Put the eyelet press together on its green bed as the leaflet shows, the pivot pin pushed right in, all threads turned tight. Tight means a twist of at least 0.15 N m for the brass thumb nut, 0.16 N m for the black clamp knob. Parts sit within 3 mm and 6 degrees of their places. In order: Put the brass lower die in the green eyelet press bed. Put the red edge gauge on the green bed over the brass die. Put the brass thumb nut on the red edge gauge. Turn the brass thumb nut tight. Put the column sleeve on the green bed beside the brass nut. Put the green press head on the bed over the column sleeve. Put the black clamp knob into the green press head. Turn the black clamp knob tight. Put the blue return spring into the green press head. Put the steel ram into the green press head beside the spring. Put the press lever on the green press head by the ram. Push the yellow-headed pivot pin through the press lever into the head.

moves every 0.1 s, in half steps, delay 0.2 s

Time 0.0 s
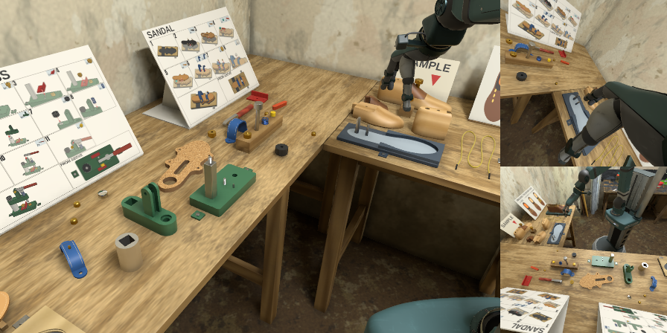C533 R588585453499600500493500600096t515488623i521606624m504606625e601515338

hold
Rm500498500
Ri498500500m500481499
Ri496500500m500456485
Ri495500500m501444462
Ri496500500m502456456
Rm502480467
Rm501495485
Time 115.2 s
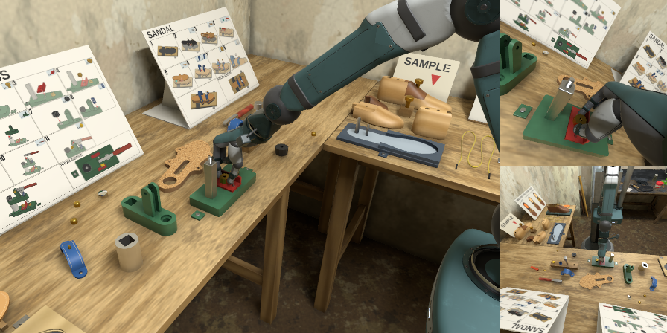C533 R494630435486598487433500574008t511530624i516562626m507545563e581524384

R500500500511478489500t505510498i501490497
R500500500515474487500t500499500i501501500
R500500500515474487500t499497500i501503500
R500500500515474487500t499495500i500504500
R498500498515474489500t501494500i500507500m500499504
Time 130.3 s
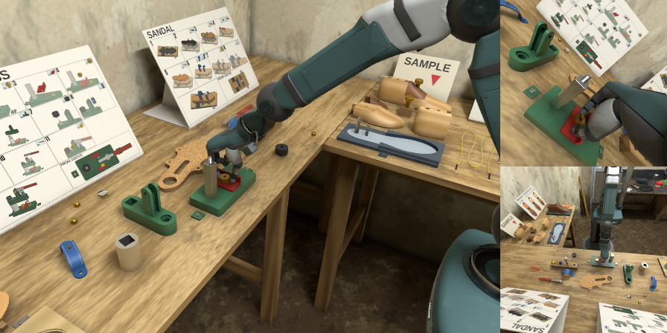C533 R494630435501600502414500552009t513529624i516563625m506544568e580525384

R502500502488520509500t505513496i501486495m500500497
hold
R502500500498504502500t506517495i501483494m500501498
Rt507520494i502480493
Rt508523492i504477491
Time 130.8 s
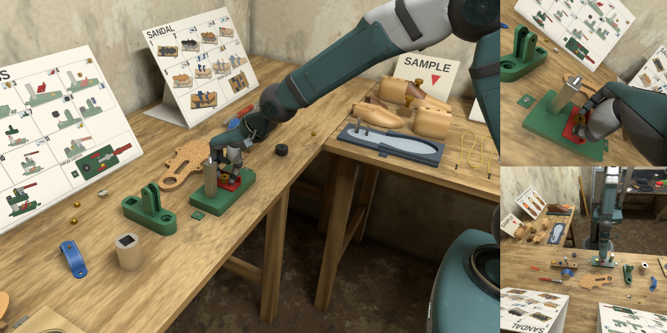C533 R494630435495600494422500563009t512529624i516563625m506544564e580525384

R502498502498502500500t509528490i505473489
R502498502494510502500t509530488i505470486
R502500502490516508500
R504500502491520510500t509530488
R504500502491520510500
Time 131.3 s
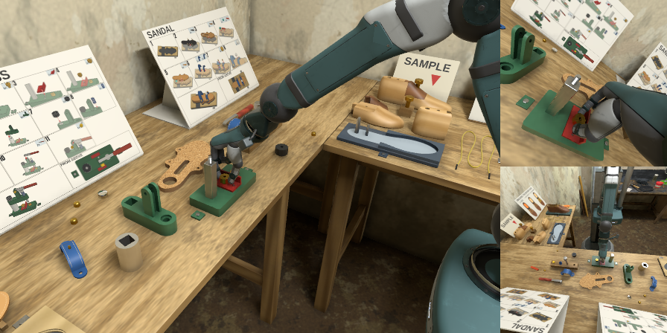C533 R494630435493599492426500567008t512530624i517562625m506545563e580525384

R502500502492512506500
hold
Rt513530488
hold
hold
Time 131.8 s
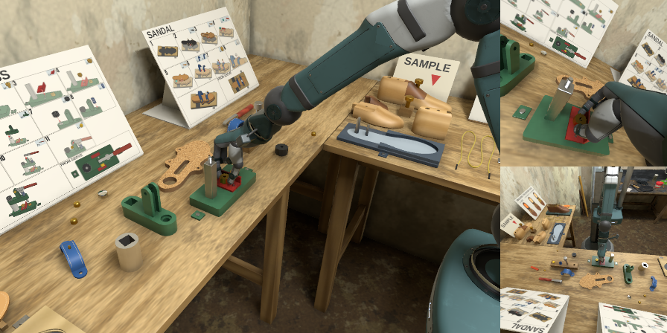C533 R494630435486598487433500575008t511531623i517562625m506545563e581524384

hold
R502500502500502500500t514530487
R504500504
hold
Rt514530488i503471487
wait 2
R500500500506490494500t508516496i501485495
R498498500511478489500t499500500i499500500
R498498500515474487500t499498500i499502500
R498500498515472487500t499496500i500504500
R498500498515472487500t501494500i500505500m500499503
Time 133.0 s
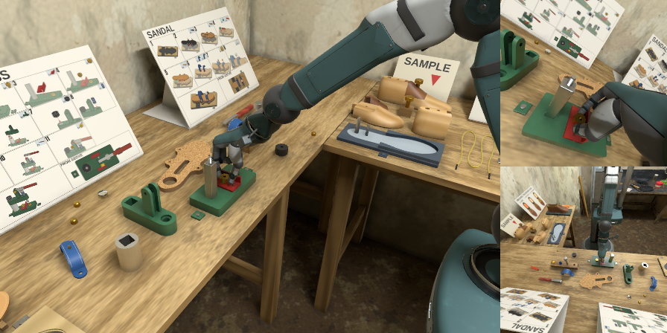C533 R494630435492599492426500567010t512529624i518564626m506545563e580525384

R498500498515474489500t502494500i499506499m500499507
R500500498510484494500t502494500i498503499m500499509
Rt501494501i498501500m500499507
Rt501494501m500500505
Rt501493501
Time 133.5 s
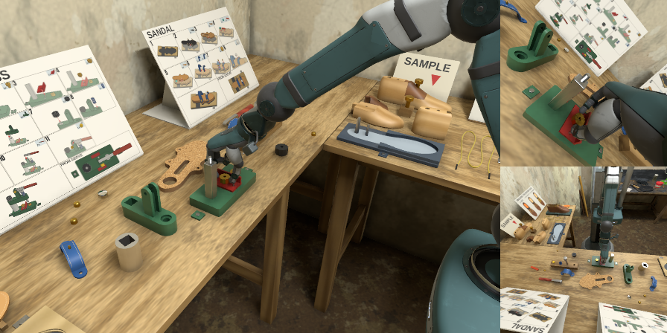C533 R494630435502600503414500550015t515526623i516570625m506543570e580525384

R500496498t501486501i500506500
R500472496500500500500t501476501i500513500m500500501
R496442492500498500500t500483500
R487416477504490500500t499494500
R474406455508480498500t499503500
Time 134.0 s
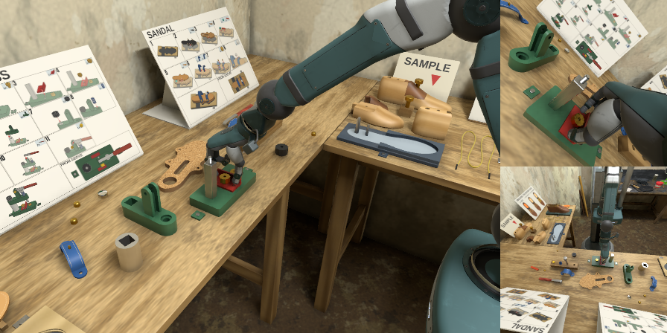C533 R494626435502600503413500550035t516510625i515578626m506543574e582523382

R456414428512468497500
R443432409514460497500
R437454393516454497500
R434472385518452497500
R430490381518452499500
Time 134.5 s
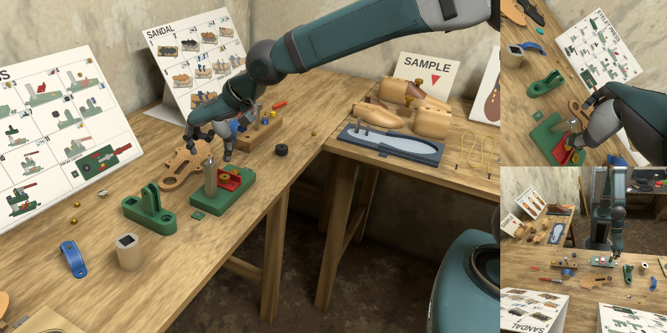C533 R483604418502599513403498525038t515510625i515583626m506543574e586520373

R430506379518452499500
R432522381516454501500
R436538385516458501500
R447552403512466501500
R456558422508474504500
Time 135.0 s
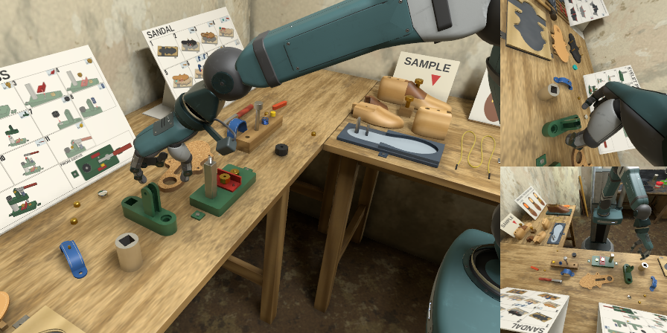C533 R465604389494595529402499481038t515510625i515583626m506543574e576523367

R471558445506484502500
R482550463502490502500
R491530480
hold
R502500498500500500500
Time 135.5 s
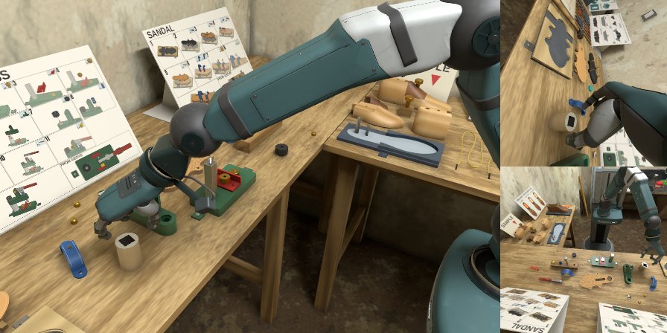C533 R456618374487593534407500463038t515510625i515583626m506543574e567529364

R500500498
hold
R500500500
hold
hold
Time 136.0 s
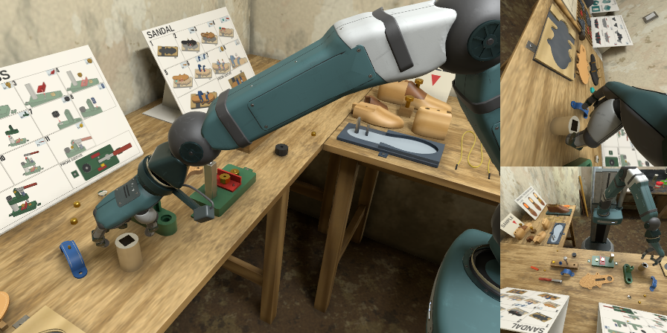C533 R456618373487593534407500463038t515510625i515583626m506543574e567529364

hold
R491518514496508498500t500504500i500496500
R483534525492514496500
R485540525494510498500t500499500i499500500
R495534516498504500500t500508499i500492499m500500499
R498520508500502500500t500502500i500499500m500500501
Rt500510499i501489499m500500499
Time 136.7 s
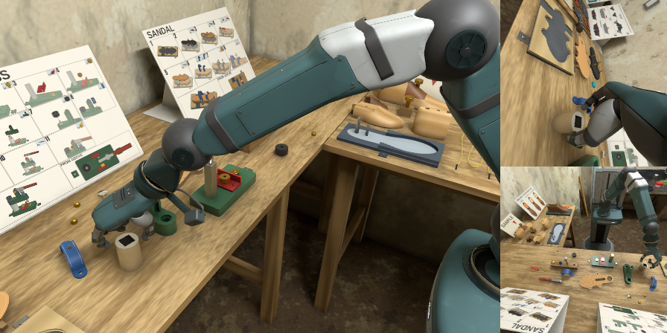C533 R453625378490595531405500470034t515512625i515581626m506543574e562533366

Rt500498500i500503500m500500501
R502500500
Rt500503500i500496500
Rt500504500i500496500
Rt500505500
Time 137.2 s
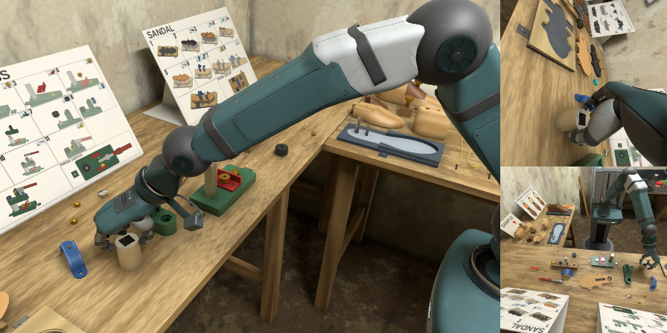C533 R453627378491595531405500470029t515516624i515578625m506543574e561533366

Rt500504500i500496500
Rt500499500
Ri500499500
Rt500504499i500497499m500500499
Rt501510499i501493499m500500497
Rt501513498i501489498
Rm500500497
Rt500512498i501488497m500500497
